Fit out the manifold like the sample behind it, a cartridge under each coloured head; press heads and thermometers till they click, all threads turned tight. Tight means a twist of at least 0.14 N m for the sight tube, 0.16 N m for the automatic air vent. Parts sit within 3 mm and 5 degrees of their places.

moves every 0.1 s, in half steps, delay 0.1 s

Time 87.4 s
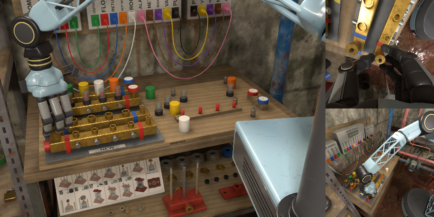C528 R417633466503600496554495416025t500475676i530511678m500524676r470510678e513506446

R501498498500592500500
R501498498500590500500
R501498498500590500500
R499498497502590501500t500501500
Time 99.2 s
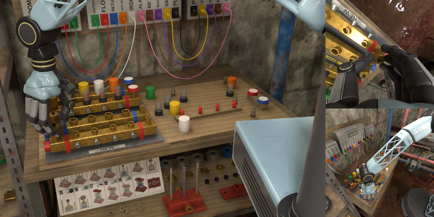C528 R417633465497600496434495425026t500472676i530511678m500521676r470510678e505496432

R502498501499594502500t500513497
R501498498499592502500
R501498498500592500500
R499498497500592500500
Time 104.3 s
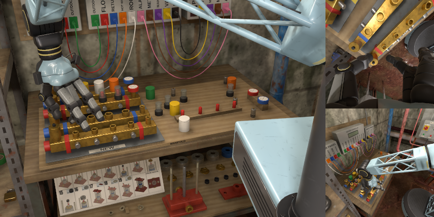C528 R427627471505600498588495452036t500469675i530610668m500528677r470613666e477504385

R618498560500438500500i500512491m500501501r500508493
R621498559501438498500i500508493r500505495
R621498559501438498500
R619498558501436498500i500501499
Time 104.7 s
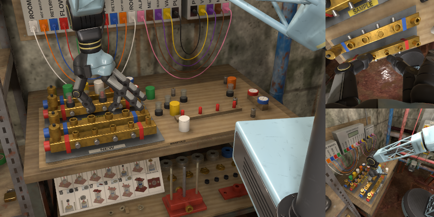C528 R452627484505600500600495496038t500469675i530623659m500530678r470623658e486493395

R621498559498436499500i500505496r500501499e556458561
R623498559498436499500i500505496
R623498559501436498500
R621500559501438498500
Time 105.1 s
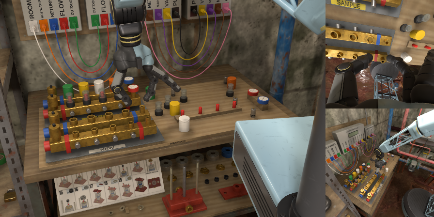C528 R479627497505600503589495544038t500469675i530625657m500530678r470624657e498483409

R615506556500440500500
R608516554500442500500
R594536546500452500500
R574552536500462500500
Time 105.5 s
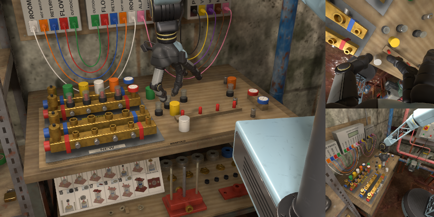C528 R503629509503600505561494579038t500469675i530623658m500530678r470624657e515477425

R547548523500476500500
R523530511500488500500
R509512504
hold
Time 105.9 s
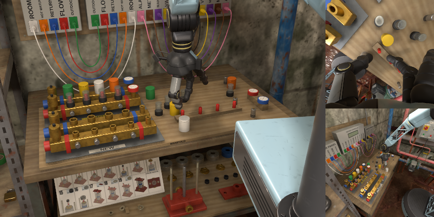C528 R512638514502600504547495588038t500469675i530623658m500530678r470624657e523481436

R500500500
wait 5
R500500500
hold
hold
R499508502t500502501m500497500
R499518502t500504501m500495500
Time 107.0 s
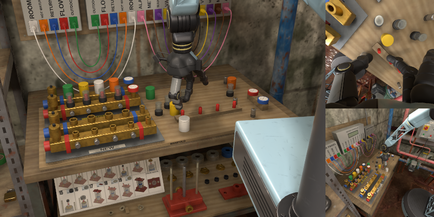C528 R512638514502600505548495588038t500469675i530623658m500530678r470624657e523481436

R499528502t500504500m500495500
R499534502t500505500m500495500
R500536500t500506500m500495500
R500530500m500495500
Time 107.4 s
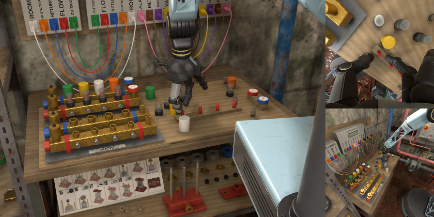C528 R512644514502600504548495588029t500472676i530623658m500524678r470624657e522485439

R500520500t500505500m500495500
R500512500t500505500m500495500
Rt500505500m500495500
Rt500505500m500495500
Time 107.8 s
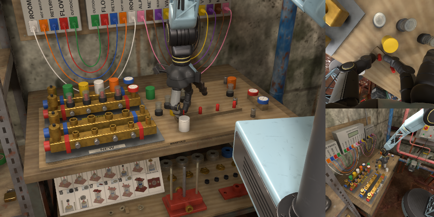C528 R512649514502600505548495588017t500478676i530623658m500519678r470624657e521488441

Rt500505500m500495500
Rt500505500m500495500
Rt500501499m500498499
Rt500504498i500499500m500493497r500498502
